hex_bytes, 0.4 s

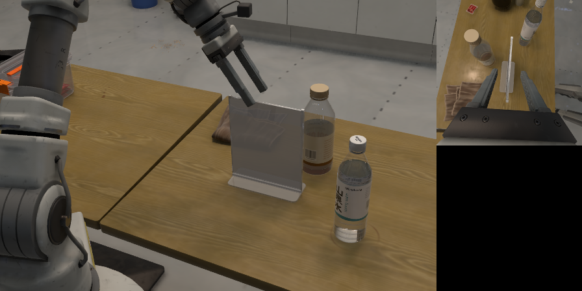R 42 572 1029, 51 82 -26, -45 0 -89, 52. Camera 801, -3 56 83, 100 6 0

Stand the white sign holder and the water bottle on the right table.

7FC801A43800800800599
